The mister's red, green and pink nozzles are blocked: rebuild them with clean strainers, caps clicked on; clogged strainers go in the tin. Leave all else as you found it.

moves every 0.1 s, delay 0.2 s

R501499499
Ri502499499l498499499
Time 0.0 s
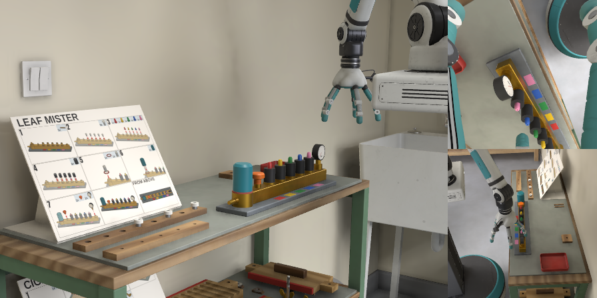C509 R596554759500600500458500409158t500410647i585472647m553573647r447573647l415472647e614414697

Ri510497495l490497495
Ri519494489l481494489
Ri518494489l482494489
Ri516495489l484495489
Ri512496491l488496491
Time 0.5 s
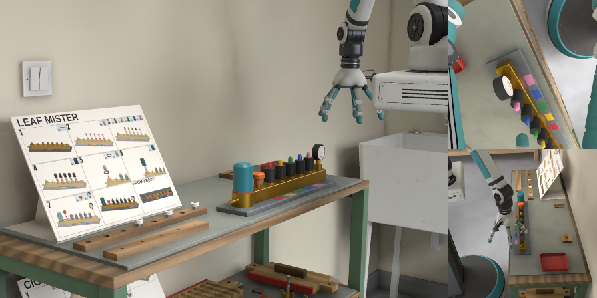C509 R596554759500600500458500409158t500410647i601467638m553573647r447573647l399467638e614414697

hold
hold
R499500499500501500500
R496500495500504500500t500504500m498497500r502497500
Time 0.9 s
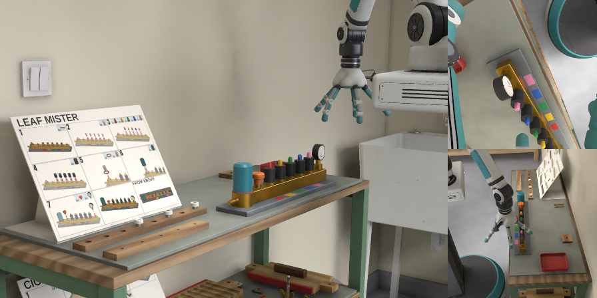C509 R596554759500600500457500410158t500410647i613463629m553573647r447573647l387463629e614414697

R492501491500509500500t500507500m496494500r504494500
R487502486500514500500t500510500m494492500r506492500
R482502481500517500500t500510500m494492500r506492500
R478503477500518500500t500509500m494492500r506492500
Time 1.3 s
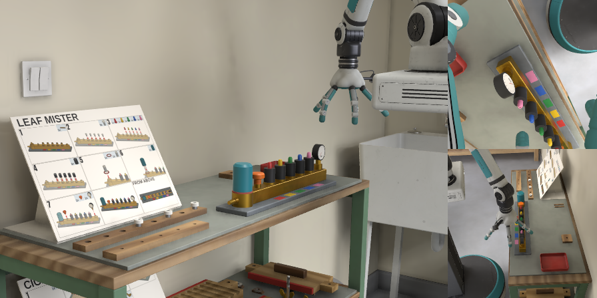C509 R592555756500600500446500416149t500417647i613463629m548567647r452567647l387463629e613413695

R476504476500519500500t500507500m494492500r506492500
R476504475500519501500t500505500m494491500r506491500
R476504475500519501500t500505500m494491500r506491500
R476503476500519500500t500506500m494491500r506491500
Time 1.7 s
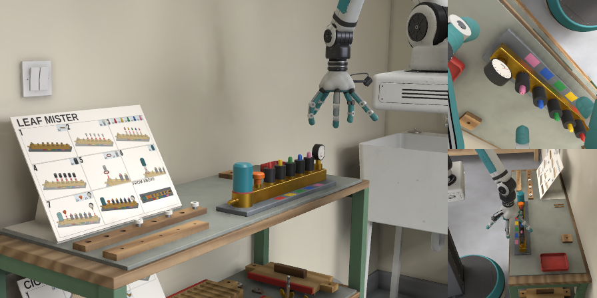C509 R581557744500600500422500438122t500428647i613463629m540555647r460555647l387463629e608412692

R476504476500519500500t500507500m493491500r507491500
R476504476500518501500t500508500m493491500r507491500
R476504475500518501500t500508500m493491500r507491500
R476503475499519501500t500508500m493491500r507491500
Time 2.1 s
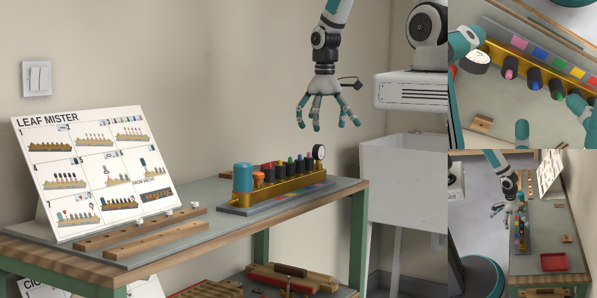C509 R570559734500600500407500462098t500437647i613463629m532544647r468544647l387463629e603412688

R476503476499519501500t500508500m493491500r507491500
R476504476500519500500t500509500m493490500r507490500
R476504476500519500500t500510500m493490500r507490500
R476504476500519501500t500510500m497495500r503495500
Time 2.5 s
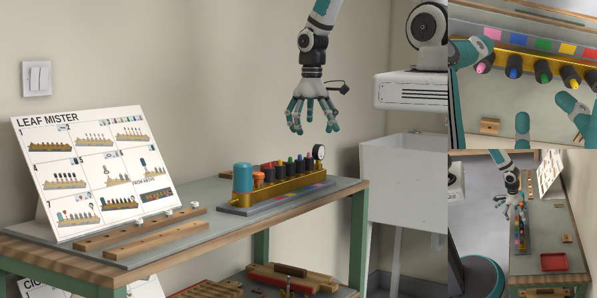C509 R560561724501600500401501487077t500446647i613463629m525535647r475535647l387463629e597412684

R477504476500518501500t500511500m497495500r503495500
R477504476499518501500t500511500m497496500r503496500
R476503476499519501500t500511500
R476503476500519501500t500505498i499500500m496495498r504495498l501500500
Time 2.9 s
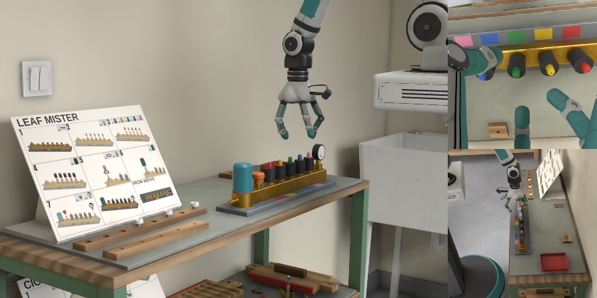C509 R547563712500600500402500519054t500462647i613463629m520527647r480527647l387463629e591414681

R478504477500519500500t500512495i497501503m493490495r507490495l503501503
R481503480499519500500t500502500i501500500m500501500r500501500l499500500
R484502484499518501500
R489501489500515501500
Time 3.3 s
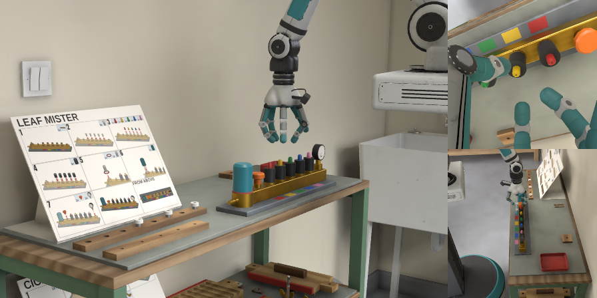C509 R539565704501600500410500544037t500471644i612463630m515521644r485521644l388464630e585415677

R494501493500511501500m502502501
R498500497499506501500
R500499499
R501499500500500500500
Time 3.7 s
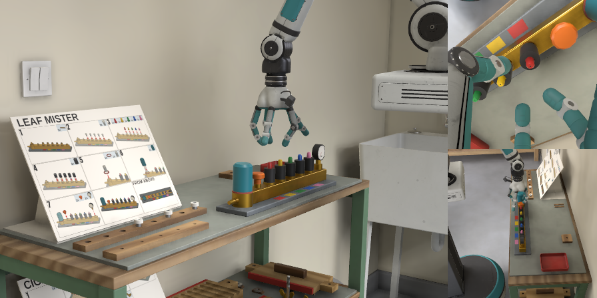C509 R535566700500600500419500559048t500468647i612464630m519526647r481526647l388464630e583416675

hold
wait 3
R502499501
hold
hold
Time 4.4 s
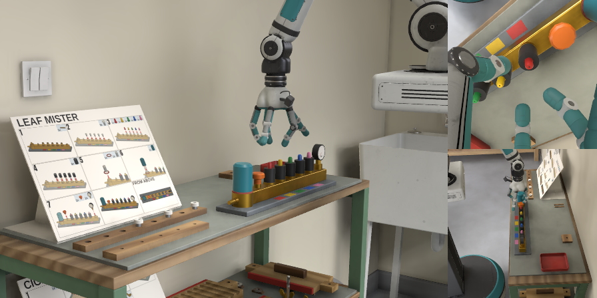C509 R535566700500600500419500559048t500468647i612464630m519526647r481526647l388464630e583416675

hold
R498510500
R494523500
R493536500
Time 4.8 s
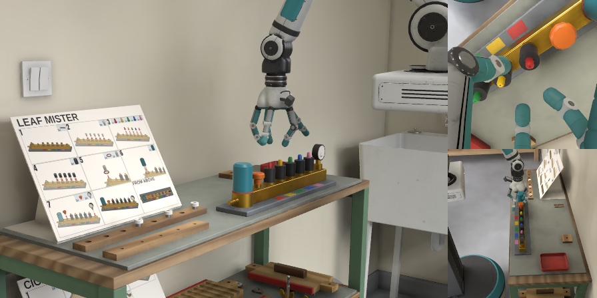C509 R534569700500600500419500559048t500468647i612464630m519526647r481526647l388464630e581417676

R496543500
R500536500
R502522500
R502510500
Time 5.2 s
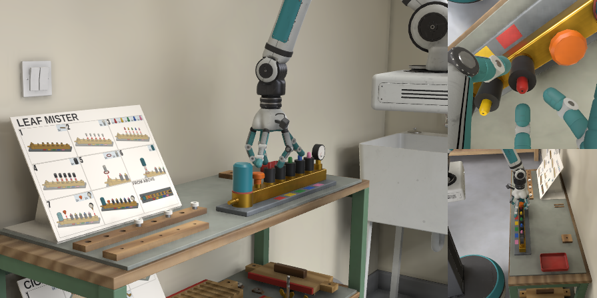C509 R532584700500600500419500559048t500468647i612464630m519526647r481526647l388464630e570428681

R501503500
hold
hold
Rt500502500m499498500r501498500
Rt500505500m497495500r503495500
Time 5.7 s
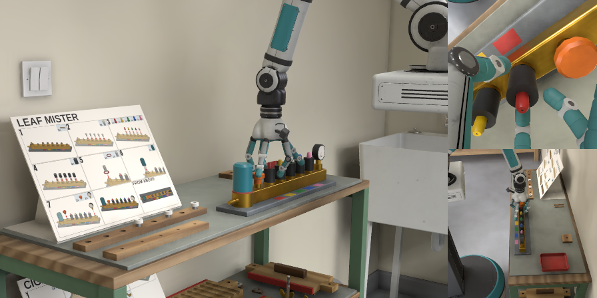C509 R532587700500600500419500559048t500468647i612464630m519526647r481526647l388464630e568430682

R501500500t500508500m495493500r505493500
Rt500510500m493491500r506491500
Rt500511500m493491500r507491500
Rt500504498m497496498r503496498
Rt500515491i498500501m492489492r509488492l502500501
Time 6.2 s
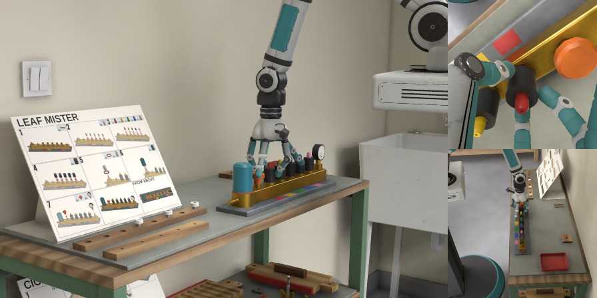C509 R532587700500600500419500559030t500477647i612464630m514518647r486519647l388464630e568431682

Rt500525483i496501504m486481485r514480485l504501504
R502498500t500528481i493502506m484479483r516478483l507502506
R502493500t500528480i494502505m484479483r516478482l506502505
R502487500i494502505r517478482l506502505
